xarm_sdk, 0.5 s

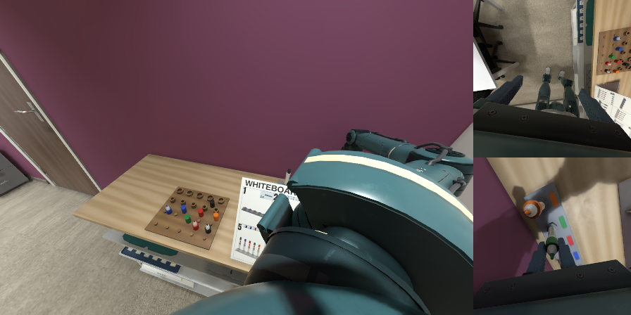R 46 -767 132, 1 0 -100, -19 98 0, 25. L 393 140 443, 0 0 -100, 0 -100 0, 110. Base. Head -52 36. Camera 83 -69 630, 50 -64 -59, -79 -62 0
right.set_servo_cartesian([46.3, -766.5, 131.9, -180.0, 0.5, -169.1])
right.set_gripper_position(191)
left.set_servo_cartesian([392.6, 139.7, 442.9, 180.0, -0.1, 0.1])
left.set_gripper_position(850)
base.move(0.0, 0.0, 0.0)
head.move(-52.0, 36.0)

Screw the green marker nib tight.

right.set_servo_cartesian([46.0, -766.7, 131.8, -180.0, 0.5, -170.2])
right.set_gripper_position(305)
left.set_servo_cartesian([392.8, 139.8, 442.9, 180.0, -0.1, 0.1])
base.move(0.0, 0.1, 0.0)
